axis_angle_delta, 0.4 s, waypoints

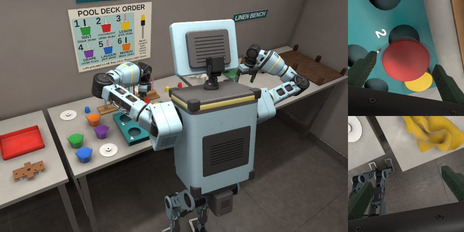R 332 -413 264, 0 0 -100, 0 -100 0, 110. L 481 194 146, 0 -1 -100, 90 -43 1, 91. Base. Camera -726 571 1086, 69 -34 -64, -38 -92 9

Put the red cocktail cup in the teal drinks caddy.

right position: 0.0 -0.1 0.0
left position: -0.2 1.0 -2.7; rotation: 0.66 0.35 0.67 0.2; gripper: 8.0
base: 0.0 0.0 0.0
